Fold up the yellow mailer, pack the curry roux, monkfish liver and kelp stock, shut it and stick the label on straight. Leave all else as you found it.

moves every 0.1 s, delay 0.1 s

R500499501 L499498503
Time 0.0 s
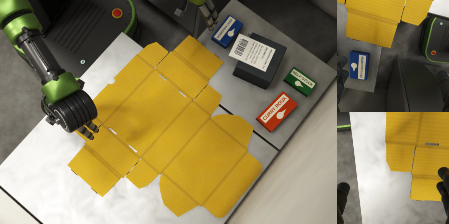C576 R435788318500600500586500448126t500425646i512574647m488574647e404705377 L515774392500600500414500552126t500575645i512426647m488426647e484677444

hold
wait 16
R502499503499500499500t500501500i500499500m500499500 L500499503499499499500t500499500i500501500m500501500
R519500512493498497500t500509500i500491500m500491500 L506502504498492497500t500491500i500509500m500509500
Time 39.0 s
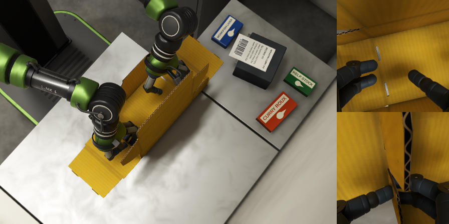C576 R473806305533594498563479575000t500494627i512507631m488508629e386734347 L503797346517595474413501450045t500532635i512470635m488470635e446735429

Lt500504500i500496499m500496499
Lt500503501i500502498m500502498
L500499500500500500500t500494496i500508494m500509494
L502496502499502500500t500488496i500511495m500511495
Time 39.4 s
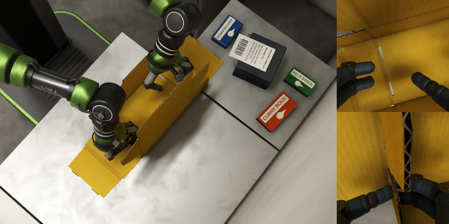C576 R473806305534594498563479575000t500494627i512507630m488508629e386734347 L503797347516595473413501451047t500534633i512470632m488470632e446735429

L507491506497506499500t500501498i500499500m500500499
Rt500505499i500487489 L520490518493516498500t500500498i500497501m500497501
L534491532489527497500t500503499i500495502m500495502
L546494540485536496500m500497501
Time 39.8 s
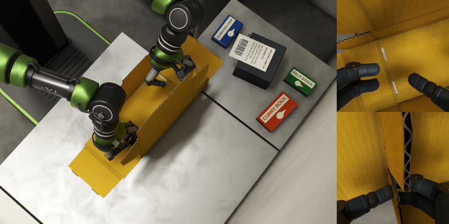C576 R473806305534594498563479575000t500494627i512507630m488508629e386734347 L505795349515594469410501457039t500530631i512474630m488474630e447735429

L551496540483541495500
L551499525485543491500i500499500
L549503506489544486500t500497500i500503500m500503500
R498506500 L540507488492541482500t500495500i500505500m500505500
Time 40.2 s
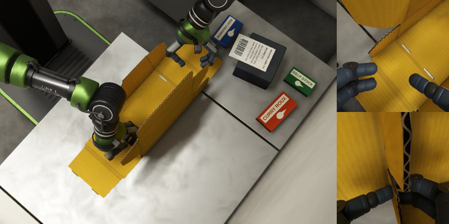C576 R473806305533594498563479575000t500494627i512507630m488508629e386734347 L520793360504586449400503498041t500530630i512472631m488471631e459733427

L530511477494536482500t500495500m500505500
L513514474496525487500t500495500i500505500m500505500
L499515475t500499500i500501500m500501500
L488516477t500495498i500504499m500504499
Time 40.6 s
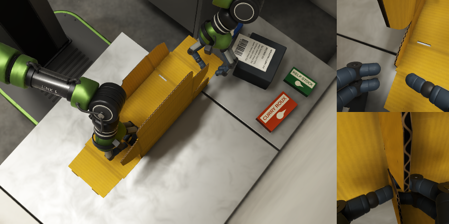C576 R473807305533594498563479575000t500494627i512507630m488508629e385734347 L532797354496581442411524540030t500524630i512477631m488477631e476725417

L484516479t500495500i500505500m500505500
Rt500505500i500487488 L486512484
L492507491t500496501i500504501m500504501
Lt500495500i500505500m500505500
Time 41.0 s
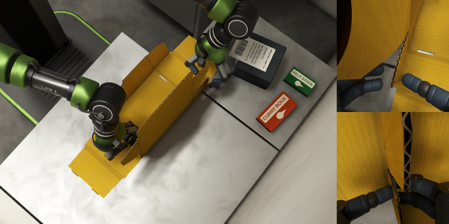C576 R473806305534594498563479575000t500494627i512507630m488508629e385734347 L528802348496581442413525542021t500519629i512481630m488481630e475725415

Lt500495500i500505500m500505500
Lt500495500i500505500m500505500
Lt500495500i500505500m500505500
Lt500495500i500505500m500505500
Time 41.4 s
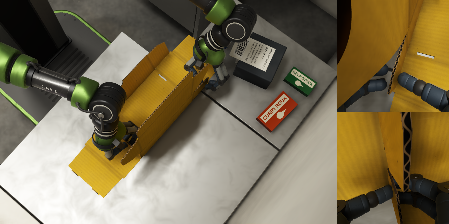C576 R473807305533594498563479575000t500494627i512507630m488508629e385734347 L527802347496581442413525541010t500514630i512487631m488487631e475725415

Lt500495500i500505500m500505500
Lt500495500i500505500m500505500
Lt500500499i500505500m500501500
Lt500497498i500502499m500503498
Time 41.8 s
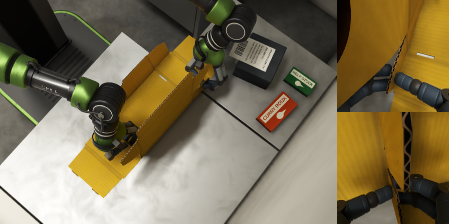C576 R473807305533594498563479575000t500494627i512507630m488508629e385734347 L527802347496581442413525541001t500509630i512492631m488490632e475725415

Lt500492494i500504496m500506495
Lt500487491i500506494m500509494
hold
Lt500489493i500507496m500509495
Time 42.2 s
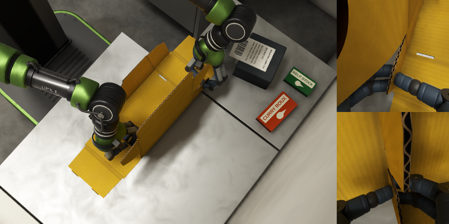C576 R473807305534594498563479575000t500494627i512507630m488508629e385734347 L527803347496581442413525542000t500508628i512494629m488491630e475725414

hold
hold
L495499503502488504500
L489499506504475508500
L483499508505465511500
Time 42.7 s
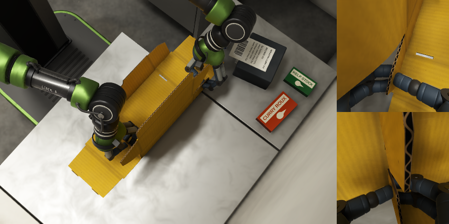C576 R473807305533594498563479575000t500494627i512507630m488508629e385734347 L527803348498582443410523537000t500508628i512494629m488491630e472726416

L481499508505461512500
L479499506504460512500
L479499503502460512500
L478500501500459511500
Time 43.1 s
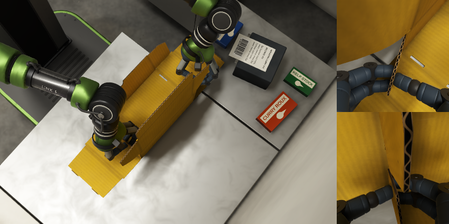C576 R473807305533594498563479575000t500494627i512507630m488508629e385734347 L522802350509585448401511501000t500508628i512494629m488491630e463731422

L479500498499459510500
L479500496498459509500
L480499493496459508500
L481500490494459508500
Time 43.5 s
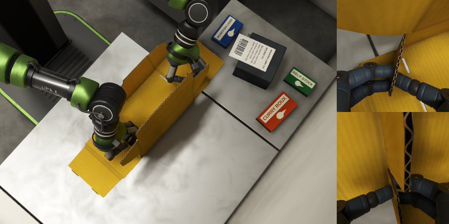C576 R473807305533594498563479575000t500494627i512507630m488508629e386734347 L515803349523587456413499451000t500508629i512494629m488491630e446735431

L482501488492459507500
L484502486491459506500
L486502486490461505500
L490501489492472503500
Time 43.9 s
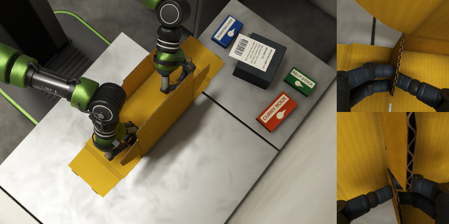C576 R473807304533594498563479575000t500494627i512507630m488508629e386734347 L510803345536586464445488418000t500508629i512494629m488491630e437736437

hold
L497501498
Li500506497
hold
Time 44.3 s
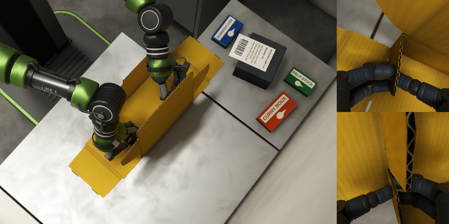C576 R473807304533594498563479575000t500494627i512507630m488508629e386734347 L508803343541585466461483410000t500509629i512493629m488491630e435736439

hold
R499504501t500502500i500493494m500495498
R499500500t500499500i500499500m500499500
R496486500t500498500i500501500m500501500
R492471500t500497500i500503500m500502500
R486458498501502499500t500497500i500504499m500503500
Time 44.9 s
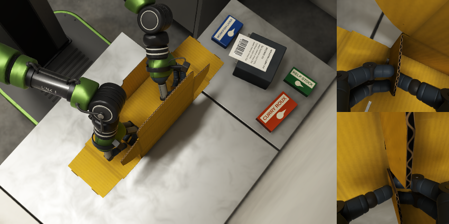C576 R473803304533594498563479575002t500491628i512509630m488510630e385734347 L508803343541585466461482409000t500508629i512493629m488492629e435736439

R480455497503507496500t500492501i500508500m500508500
R472460493509522489500t500483501i500516500m500514499
R465468491515539482500t500483501i500516501m500517500
R459474488520551478500m500511500
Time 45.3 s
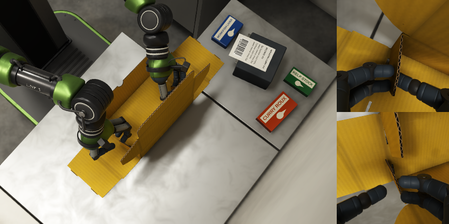C576 R465790302542591498574467559029t500477629i512522630m488523630e376736349 L508803343541585466461482410000t500508629i512493629m488491630e435736439

R455477486523557477500
R453478485525559479500m500501501
R452479485526560482500
R454480484527561485500
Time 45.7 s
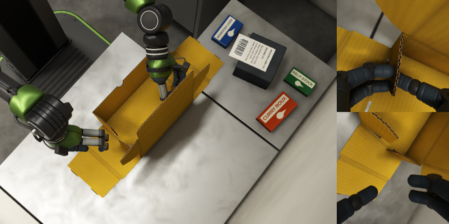C576 R451782297559580488580440492039t500471629i512528631m488528631e364736354 L508803343541585466461482410000t500508629i512493629m488491630e435736439

R457482484529560486500
R469489486532559487500
R481497490535557487500
R492503492538555489500
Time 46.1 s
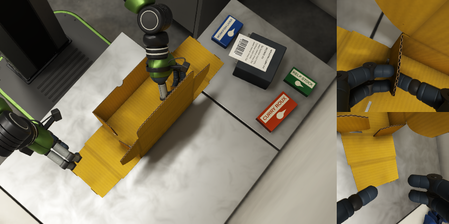C576 R439778291558578476542446427039t500471629i512528631m488528631e361736359 L508803343541585466461482410000t500508629i512493629m488491630e435736439

R498506493541553490500 Lt500488491i500506498
R501507493545550492500
R502508493548548494500
R503508493552544497500
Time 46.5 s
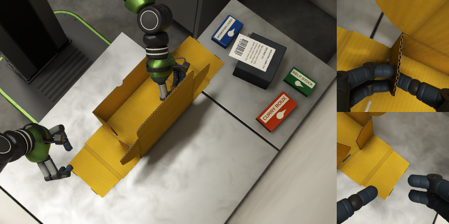C576 R439780289553583481493482402039t500471629i512528631m488528631e363736357 L508803343541585466461482410000t500508629i512493629m488491630e435736439

R503508494554541499500
R505509495555539503500
R507511496553538507500
R510514499551539514500
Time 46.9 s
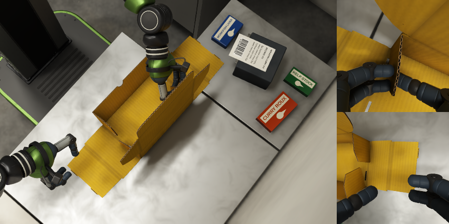C576 R441784287548587514444542429039t500471629i512528631m488528631e369736346 L508803343541585466461482409000t500508629i512493629m488491630e435736439

R514517502548541521500
R516518505547542524500
R517518507547542524500
R516518507548543522500
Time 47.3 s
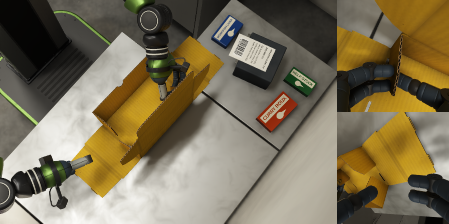C576 R445790289538583541412546490039t500471629i512528631m488528631e371735340 L508803343541585466461482409000t500508629i512493629m488491630e435736439

R516519508548543520500
R515519508549544517500
R514518507546543515500
R509513505533531510500
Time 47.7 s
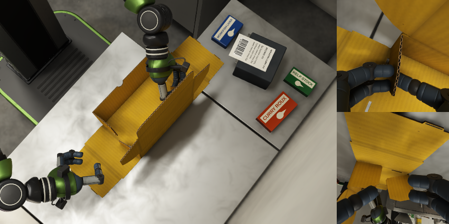C576 R451796292547563562415513551039t500471629i512528631m488528631e372735339 L508803343541585466461482409000t500508629i512493629m488491630e435736439

R505507503518518505500
hold
hold
hold
